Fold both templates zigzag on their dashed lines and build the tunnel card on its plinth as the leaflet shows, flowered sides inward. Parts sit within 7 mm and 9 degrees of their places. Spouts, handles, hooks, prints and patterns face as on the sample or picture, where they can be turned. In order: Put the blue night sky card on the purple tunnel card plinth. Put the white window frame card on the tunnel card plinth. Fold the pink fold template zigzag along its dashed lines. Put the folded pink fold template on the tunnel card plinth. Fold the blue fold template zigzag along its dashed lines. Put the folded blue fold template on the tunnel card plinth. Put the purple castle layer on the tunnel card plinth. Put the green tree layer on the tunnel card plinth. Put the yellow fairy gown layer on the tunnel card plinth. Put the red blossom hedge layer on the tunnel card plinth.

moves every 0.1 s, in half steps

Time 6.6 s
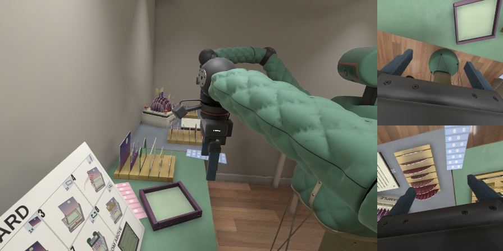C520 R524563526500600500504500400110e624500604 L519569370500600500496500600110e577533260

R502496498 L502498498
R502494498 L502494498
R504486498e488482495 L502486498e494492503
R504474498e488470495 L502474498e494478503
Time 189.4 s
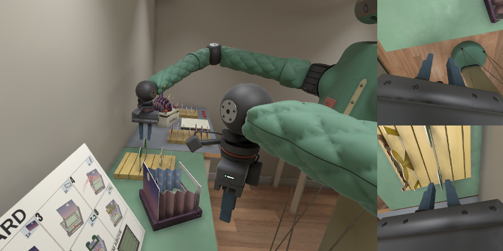C520 R459601474499600500400499499022e538502565 L527577339500600500539500592030e606529240

R502528502
R502518500
R502506500498500500500
hold
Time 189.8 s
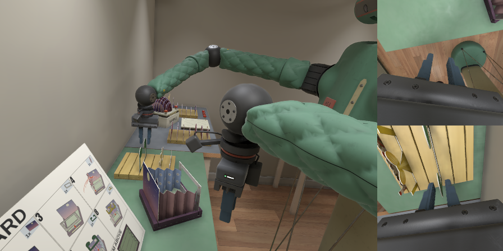C520 R459604473500600499400500499022e537505565 L527577339500600500539500592030e606529240

hold
R502496502500500500478
hold
R502498502
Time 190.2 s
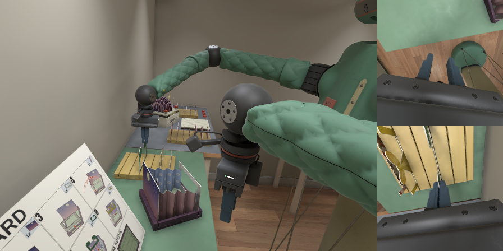C520 R459604473500600499400500499001e537505565 L527577339500600500539500592030e606529240

hold
hold
hold
R502490502
R502480502
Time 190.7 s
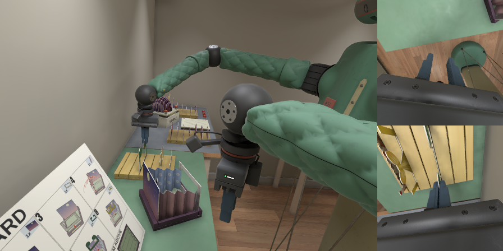C520 R459603473500600499400500499001e537505565 L527577339500600500539500592030e606529240

R502456502
R504434502e500476496
R506416499e501462492
R507408493500498500500
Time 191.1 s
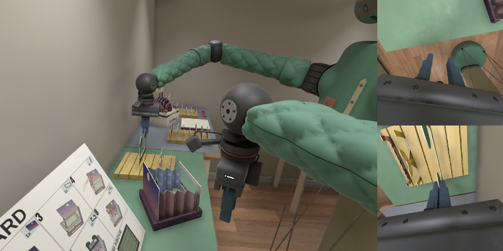C520 R459592473500600499400500499001e539498566 L527577339500600500539500592030e606529240

R512412479500494500500
R518430464498492500500
R526448444496488498500
R533462429496484498500
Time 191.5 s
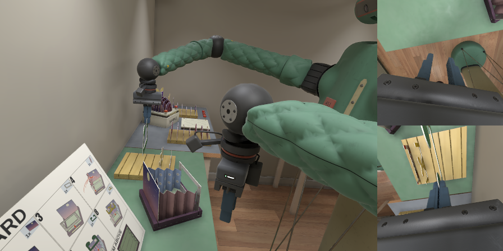C520 R463577466500600498400500493001e539492564 L528577339500600500539500592030e606529240

R539474415496482500500e471494453
R544480406496480500500e467492444
R544484402494480499500e464496438
R544484404494480497500
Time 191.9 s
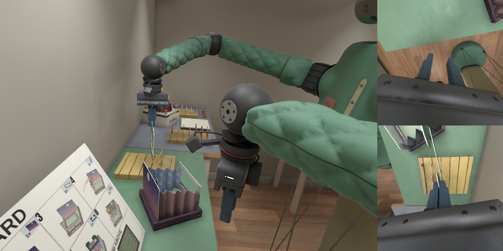C520 R472572443501600495403500477001e534489555 L527577339500600500539500592030e606529240

R544484406494478497500
R544486406494478499500
R541492414494482499500e468506436
R538498419496482500500e470506437
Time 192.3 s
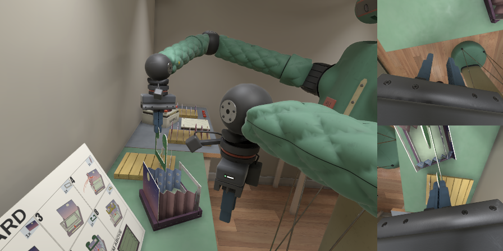C520 R479570426503600492407500464001e528489544 L527577339500600500539500592030e606529240

R533510433496486500500e472516441
R525522448496488500500e477522453
R515522471e483524470
R509516487498496500500
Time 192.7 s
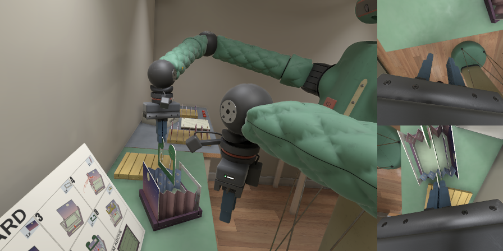C520 R484575414504599491410500456001e524491536 L527577339500600500539500592030e606529240

R506508497
hold
hold
hold
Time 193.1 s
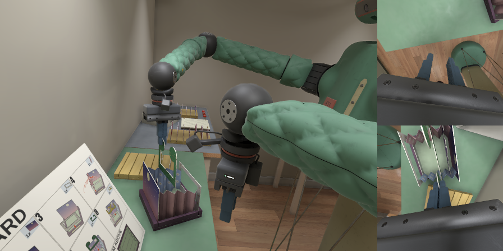C520 R485576413504599490410500456001e524492535 L528577339500600500539500592030e606529240

hold
R500496502
hold
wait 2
R504502502
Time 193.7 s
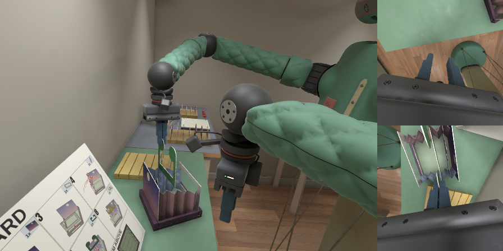C520 R484576413504599490410500456001e524492535 L527577339500600500539500592030e606529240

R504510504
R501518508500502498500
R499520512502502498500
R499524508506500501500
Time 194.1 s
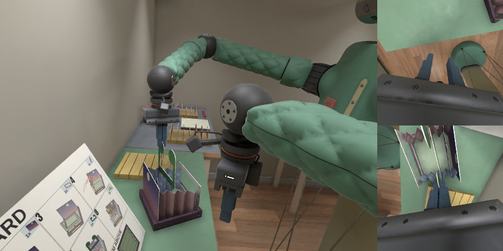C520 R484579414505599491410501456001e524494535 L527577339500600500539500592030e606529240

R504528500510500505500
R507532493511500507500
R507538491511500507500
R507554493508500505500e484522462
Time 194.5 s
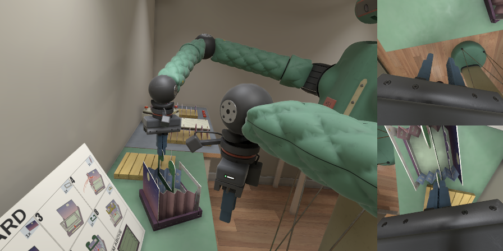C520 R485587413501600499410501456001e521494529 L528577339500600500539500592030e606529240

R504566500e485534470
R502566502
R502558504500500500500
R504540502
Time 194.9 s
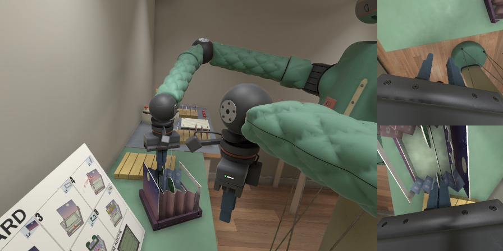C520 R485601413501600500410501456001e519501526 L527577339500600500539500592030e605529241

R502518500
R504506500
hold
hold
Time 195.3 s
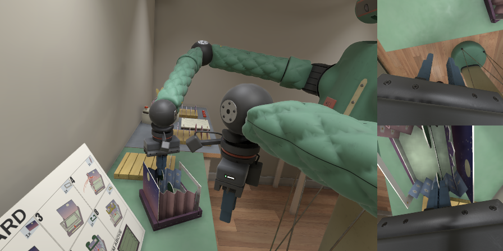C520 R485604412501600500410501456001e519502526 L528577339500600500539500592030e606529240

hold
R500496502500500500513
hold
hold
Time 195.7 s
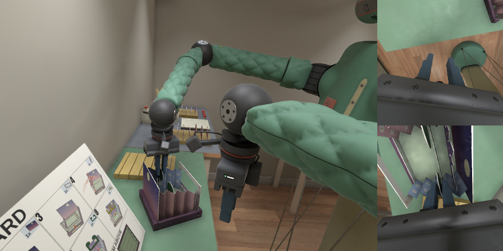C520 R485604412501600500410501456014e519502526 L527577339500600500539500592030e606529240

R504498502
R504496502
R502490502
R502480502500500500508
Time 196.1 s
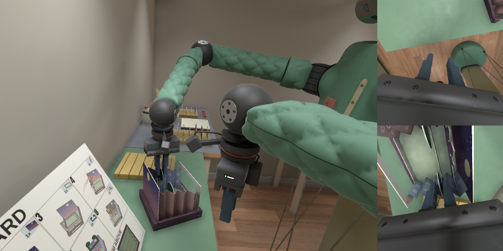C520 R485603412501600500410501456014e519502526 L527577339500600500539500592030e606529240

R502460502
R502442504
R501432514500504500500e507468507
R500434524500506500500
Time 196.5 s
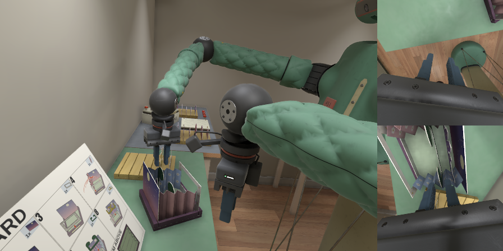C520 R485593413501600500410501457022e521496528 L527577339500600500539500592030e606529240

R498454540500510500500
R494476556500514500500
R493502574500518500500
R491520586500520500500
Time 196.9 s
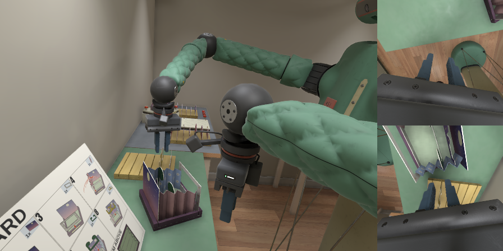C520 R484587424501600500406501466022e525493538 L527577339500600500539500592030e605529240

R493532592500522500500e520520556
R492534594500524502500
R492534594500524502500
R493534592500524500500
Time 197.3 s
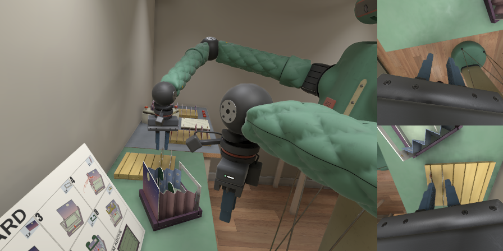C520 R482595443500600500402500483022e531497553 L527577339500600500539500592030e606529240

R493534590500522500500e523524549
R492532584500520500500e522520542
R494522560500514500500
R498514538500510500500
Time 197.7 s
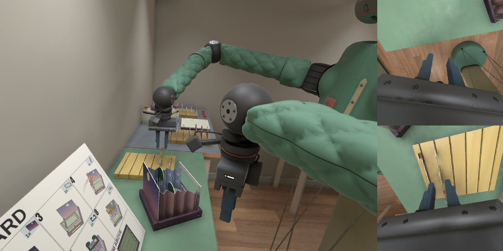C520 R480602460500600500400500497022e537500563 L528577339500600500539500592030e606529240

R500504518
hold
hold
hold
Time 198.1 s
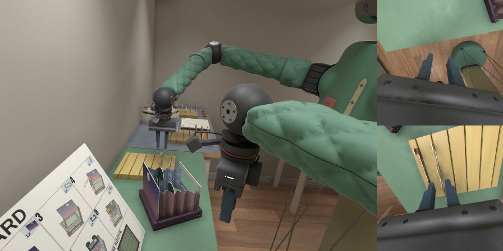C520 R480603462500600500400500499022e538500565 L527577339500600500539500592030e606529240

R502510502
R502524502
R504542502
R502550500502500502500
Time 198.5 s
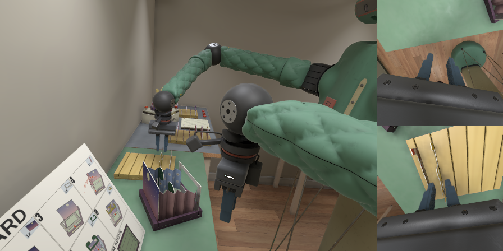C520 R480608462500600500400500499022e537503564 L527577339500600500539500592030e606529240

R502544500
R502526502e486516480
R504512502
hold
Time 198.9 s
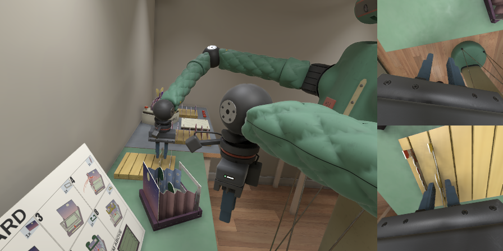C520 R480615462500600501400500499022e536506562 L527577339500600500539500592030e606529240

hold
R502498502500500500478
hold
hold
